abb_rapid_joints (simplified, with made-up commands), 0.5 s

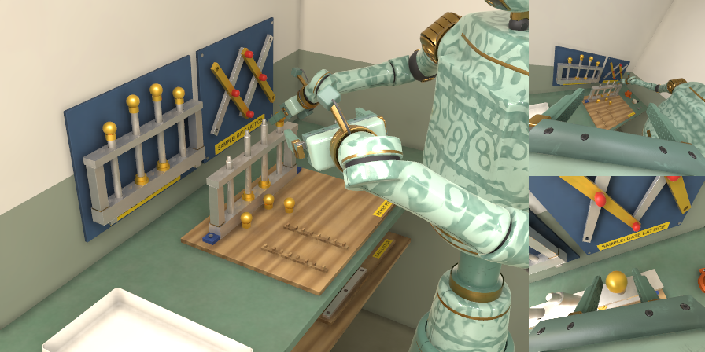R joints -36 53 26 109 32 -68 -94, 323 -644 247, 47 -58 -66, -79 -62 -1, 52. L joints 69 48 -38 80 -71 98 -75, 483 203 620, -4 -98 -19, -98 0 20, 110. Torso joints 527. Base. Camera 806 1083 1057, -21 -84 -49, -97 25 0
T_ROB_R: MoveAbsJ [-36.1,52.7,26.2,108.5,32.0,-67.8,-93.9], v10, fine, tool0;
T_ROB_R: g_MoveTo 52.2;
T_ROB_L: MoveAbsJ [68.9,48.5,-38.2,80.1,-71.0,98.1,-75.4], v10, fine, tool0;
T_ROB_L: g_MoveTo 110.0;
Set_torso [526.6];
Set_base [0.0,0.0,0.0];

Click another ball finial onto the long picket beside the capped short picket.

T_ROB_R: MoveAbsJ [-37.6,52.6,28.4,111.5,33.9,-70.7,-93.4], v30, fine, tool0;
T_ROB_R: g_MoveTo 52.3;
T_ROB_L: MoveAbsJ [68.9,48.5,-38.1,80.2,-71.0,98.1,-75.4], v10, fine, tool0;
Set_base [0.0,-0.1,0.0];
